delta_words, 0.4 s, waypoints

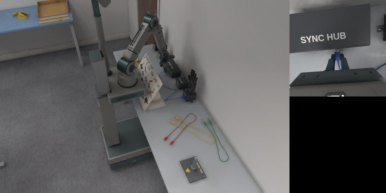R 175 1423 1707, 14 99 6, 29 1 -96, 17. Base. Camera 1465, -1 72 69, 100 2 0

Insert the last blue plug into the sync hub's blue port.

R right 16 down 2 away 6 tipright 1 close 17 B500500500
